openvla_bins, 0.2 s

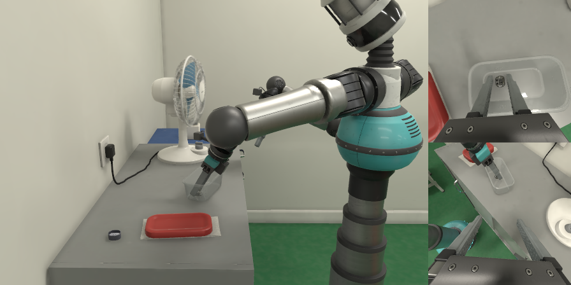R 119 -7 1285, -46 87 -18, -68 -21 70, 80. L -53 145 1137, -45 77 44, 38 -28 88, 31. Camera 498, -1 -95 -30

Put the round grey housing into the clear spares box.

128 128 128 128 128 128 255 128 112 123 128 128 128 98
